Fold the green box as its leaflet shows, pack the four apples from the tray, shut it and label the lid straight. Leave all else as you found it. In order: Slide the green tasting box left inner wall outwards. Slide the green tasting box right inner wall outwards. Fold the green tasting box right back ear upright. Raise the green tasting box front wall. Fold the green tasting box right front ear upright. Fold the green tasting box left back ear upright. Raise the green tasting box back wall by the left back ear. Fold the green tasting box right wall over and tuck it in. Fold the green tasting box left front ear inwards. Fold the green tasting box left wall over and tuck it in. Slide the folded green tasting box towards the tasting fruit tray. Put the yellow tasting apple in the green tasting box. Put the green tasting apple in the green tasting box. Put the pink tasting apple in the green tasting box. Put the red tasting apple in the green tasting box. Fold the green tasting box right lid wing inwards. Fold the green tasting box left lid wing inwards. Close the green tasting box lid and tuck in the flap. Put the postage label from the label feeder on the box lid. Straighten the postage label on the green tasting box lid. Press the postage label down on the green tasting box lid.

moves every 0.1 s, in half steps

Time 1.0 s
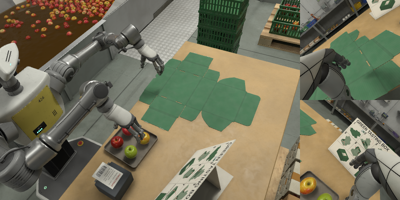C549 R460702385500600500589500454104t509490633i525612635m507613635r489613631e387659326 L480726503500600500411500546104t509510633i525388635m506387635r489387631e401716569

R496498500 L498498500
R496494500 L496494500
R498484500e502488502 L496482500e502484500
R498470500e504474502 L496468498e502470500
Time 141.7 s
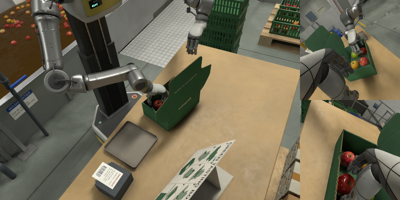C549 R487737455491600500591508541065t512509634i525590635m507591636r488586632e385670429 L539701511497600493544507590043t514479634i525419636m506420635r488419631e529667618

R494402497500496498500i500508500r500513500
R489404491502490496500t500498500
R482412482503480492500
R474420475505472490500
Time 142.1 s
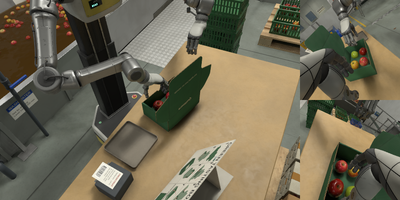C549 R485718453496600500587504550074t511506634i525595635m507596635r488596632e382660421 L539701511497600493544507590043t514479634i525419636m506420635r488419631e529667618

R471424469505466488500
R471430469507466489500
R476444476505472490500
R484460482505480492500
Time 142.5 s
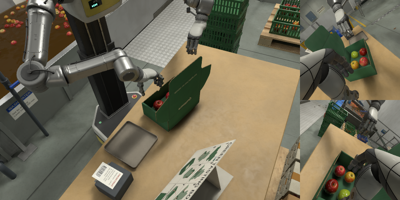C549 R480705447503600503574496567074t511506634i525596635m507596635r488596632e376646414 L538701511497600493544507590043t514479634i525419636m506420635r488419631e529667618

R491478491
hold
hold
hold
hold
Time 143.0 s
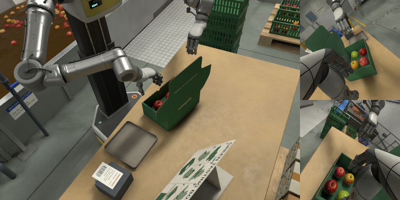C549 R480703446504600504572495569074t511506634i525596635m507596635r488596632e376644413 L539701511497600494544507590043t514479634i525419636m506420635r488419631e529667618

hold
R496500500
hold
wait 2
R494492483498492502500t501503500i500496500m499496500r500497500 L511490489502514498500
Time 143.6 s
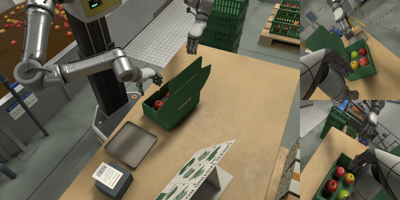C549 R480703446504600504572494569074t511506634i525596635m507596635r488596632e375644413 L538701511497600494544507590043t514479634i525419636m506420635r488419631e529667618

R490484461498482502500t501507500i500492500m499493500r500494500 L522482478504530496500
R489474433498472504500t502510500i500490500m500490500r500491500 L529478473504536496500
R486468414496466504500t502511500i500489500m500490500r500489500 L529478473504538496500
R483462408496462504500t501508500i500495500m500495500r500495500 L529476473504538496500
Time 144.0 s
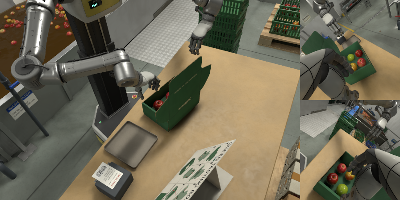C549 R477699434501600502559498581053t513516634i525585635m506586635r489587632e378637410 L544698506498600497564503577043t514479634i525419636m506420635r488419631e538661608

R481462410496460504500t500503500i500496500m500496500r500495500 L527476475504538496500
R484462414496462504500t500502500m500497500 L527476475504536496500
R486466420496462502500t500505499i499495500m500498500 L527478475502536496500
R489472429496464500500t500499500i500499500 L525478474502536498500
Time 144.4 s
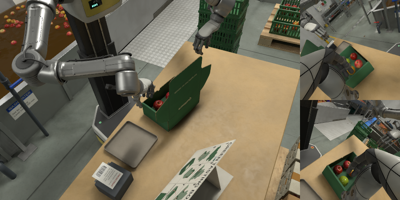C549 R474692415500600500534500594044t514521634i525580635m506581635r489582632e385630408 L551693501500600500582500557043t514479634i525419636m506420635r488419631e545654594

R492478439496464496500t500503500i500498500m500499500 L522480476502536498500
R497484451497466492500t500499500i500502500 L520480476498536496500
R498488460499466488500 L518484478496534496500
R501492472500468484500t500499500 L516486479494532497500
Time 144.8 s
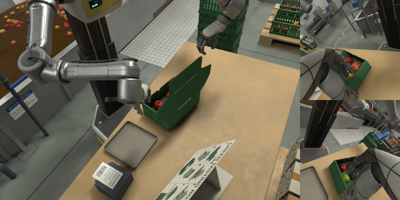C549 R474689404507600500510500600043t514521634i525580635m506580635r489582632e391628408 L556690495502600499594499534043t514479634i525419636m506420635r488419631e548649581

R506498482502470480500 L514490479492532499500
R509504491502472478500 L510494481488532499500
R512508499504472476500 L508496481486530501500e504482462
R514510505507472475500 L506498482484530500500e507476471
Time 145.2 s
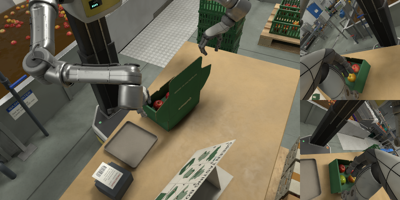C549 R477689401522597505488498599044t514521634i525581635m506580635r489582632e394630409 L558689490500600491599501511043t514479634i525419636m506420635r488419631e549646573

R514510505507472475500 L504500484482528500500e505484474
R516510506507474473500 L499504486480528502500e498496476
R516510506507474473500 L497506486478528504500
R514512505507472473500 L497508486475526506500
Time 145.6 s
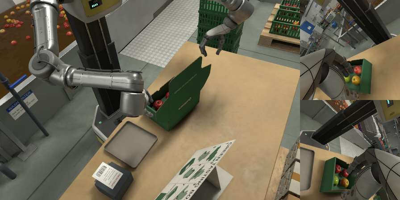C549 R481692403539591516468497595044t514521634i525581635m506580635r489582632e397634411 L559690486495597476599502490043t514479634i525419636m506420635r488419631e550644570

R514512505507474475500 L495510485473526505500
R508506505504484484500 L495512487473526505500
L495510487473526505500
R498498502 L493510485473526505500e498496476
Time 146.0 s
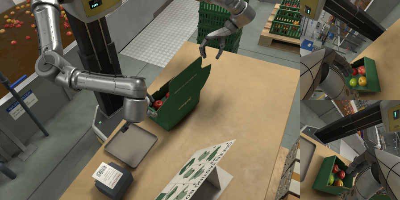C549 R484693404547585525456498590044t514521634i525581635m506580635r489582632e400636412 L558692482485591460596503471043t514479634i525419636m506420635r488419631e548647568

L493510485475524506500e502486476
L497504492486516503500
hold
hold
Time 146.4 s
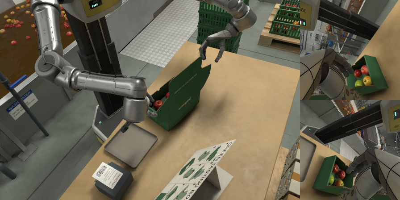C549 R484693403547585524456498590044t514521634i525581635m506580635r489582632e400636412 L557693480477585453591501459043t514479634i525419636m506420635r488419631e548645565

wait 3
R498496502
hold
hold
L498498502
hold
R500500504t500501500i500499500m500499500r500497500 L498500502t500499500i500503500m500502500r500502500
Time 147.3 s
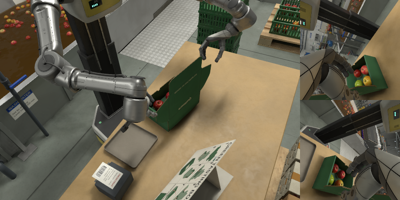C549 R484693403547585524456498590044t514521634i525581635m506580635r489582632e400636412 L557693480478585453591501459043t514479634i525419636m506420635r488419631e548645565

R505510507t501504500i500495500m500496500r500494500 L494510495t501496500i500506500m500505500r500505500
R513520507 L493522489500500502500i500506500m500505500
R517526508t501504500i500495500m500496500r500494500e541504510 L493526485t501496500i500506500m500505500r500505500
R519526510502500502500t500503500i500495500m500496500r500494500 L494528483502498502500t501496500i500506500m500505500r500505500
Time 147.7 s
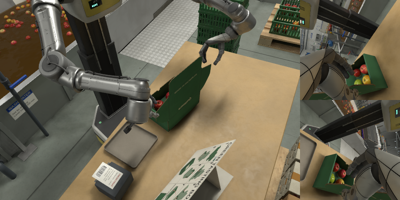C549 R486697404547585525456498590035t514525634i525576635m506576635r489575632e404637413 L556697477477585453591502459033t514475634i525426636m506425635r488424631e547647562

R517528510t500503500i500495500m500496500r500494500 L491528485i500506500m500505500r500505500
R515526512t500503500i500495500m500496500r500494500 L489526487t501497500i500506500m500505500r500505500
R515526512500498500500t501503500i500495500m500496500r500494500 L491526487t501497500i500506500m500505500r500505500
R513524509t501503500i500495500m500496500r500494500 L491524487502500500500t501496500i500506499m500505500r500505500
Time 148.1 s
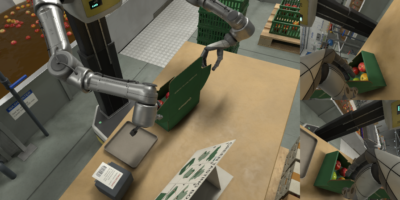C549 R490703406545585526456497590026t515528634i525569635m506571635r489568632e410639416 L555703474476585453592503460022t515471634i525434636m506432635r488431631e545649558

R509516507500500502500t501504500i500495500m500496500r500499499 L493514491i500507499m500505500r500505500
Ri500495500m500496500 L496504498500498500500t501496500i500506500m500505500r500505500
R498498504500502500500t501504500i500495500m500496500r500501500 Lt501496500m500505500r500505500
Rt501504500i500495500m500496500 Lt501496500i500505500m500505500r500505500
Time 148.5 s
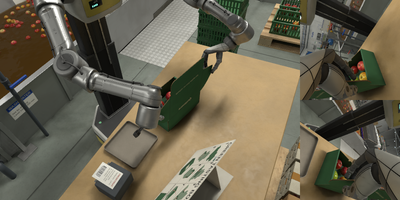C549 R492706406545586526456496590016t516532634i525563636m506566635r489567631e413640418 L555706473476585454592504461011t516467634i525441636m506438635r488436632e544649556

Ri500495500m500496501r500501500 Lt501496501i500505500m500505500r500500499
Rt501504501i500494500m500496501 Lt501496501m500505500r500499499
Ri500495500m500495500 Lt500495498i499503498m500501499r500502499
Rt501504500m500494499 Lt502482493i498509495m500504497r500502499
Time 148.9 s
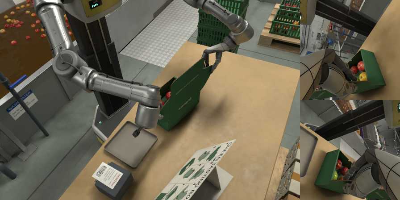C549 R492705406545585526456496590006t516537635i525556636m506561636r489567631e413640418 L555706473476585454592504461003t516463635i524446635m506442636r488437631e544649556

Rt501506500m500499500 Lt503471487i497514493m500508495r501504499
Rt500502499i500498499m500499499 Lt503470486i497516492m499510495r501504498
Rt501514495i498492497m500496498r500499500 Lt503470486i496517492m499511494
Rt503525489i497485493m500491495r500497499 Lt503470486i496517492m499511495
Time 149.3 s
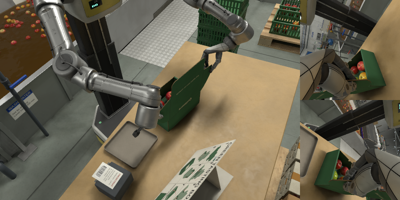C549 R492705406545585526456496590001t517540634i525554635m506560636r489567631e413640418 L554706473476585454592504460000t517460633i523447634m506442635r489439630e544649556

Rt504534484i496481491m499488494r500496499 Lt503470486
Rt504532484r500496499 L498498504500498500500t503470486
R489498511497510494500t504532485 L489500511494490497500t503470486
R475500526495522485500t503531485r500498500 L474500523486478495500t503470486
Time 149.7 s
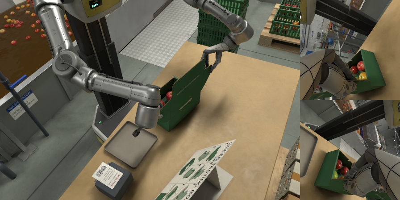C549 R491706407547585524458497591000t517542634i523554635m506559635r489563630e409641417 L554706473478585452593503463000t517460633i523448634m506443635r489439630e544650559

R468500537498532482500t503531485i497480490r500498500 L461500528482468496500t503470486r499501500
R474500538500536484500t503532485e394528492 L461502524484464498500t503470486e490542598
R483500532501536486500t503532485i497481491r500497499 L466500515486462501500t503470486r500502500
R489500531503536486500t503532485 L469500509486462503500t503470486
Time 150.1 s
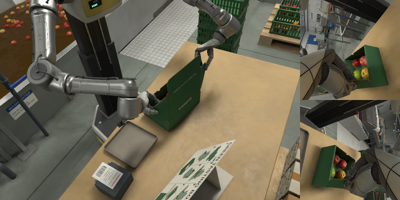C549 R487706413559580509481503598000t517541634i524553635m506558635r489562630e385646414 L548706477494580441599497486000t517460633i523448634m506443635r488439630e543659581

R491500533503538486500t503532485i496482491r500497499 L467502507486464503500t502470486r500503499
R490500535501538486500t503532484 L465500509486464501500t502469486
R494502536501536486500t503532484 L461500504486464501500t502469486
R498502536500536484500t503532484m500491495 L462502498484464498500t502469486
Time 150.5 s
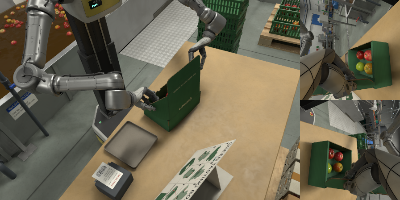C549 R485706419566575493508502600000t517541634i526553635m506557635r489560630e369651416 L542706479510575434599498513000t517460633i523448634m506445635r488441630e537667595

R500502536498536484500t502532484 L464502496484464496500t502470486r500502500
R502502536495536485500t502532485m500492496r500499500 L464502496484464496500t502470486m499507496
R504504537495536485500t502532485 L462502494484464494500t502470486
R504504537494534483500t502532485r500499500 L465504492485464492500t502470486m500507496r500502500
